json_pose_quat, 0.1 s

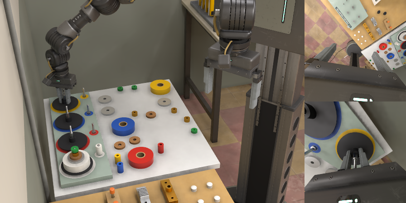R 413 -704 44, 0 0 -100, 35 -94 0, 23. L 602 142 468, 0 0 -100, 0 -100 0, 110. Base. Camera 1431 542 1041, -66 -51 -54, -60 80 -3
{"right": {"position": [0.413, -0.704, 0.044], "rotation": [0.001, -0.984, -0.176, -0.002], "gripper": 0.023}, "left": {"position": [0.602, 0.142, 0.468], "rotation": [0.000, 1.000, 0.000, 0.000], "gripper": 0.110}, "base": [0.000, 0.000, 0.000]}

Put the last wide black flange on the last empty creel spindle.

{"right": {"position": [0.413, -0.704, 0.043], "gripper": 0.015}, "left": {"position": [0.603, 0.142, 0.468]}}
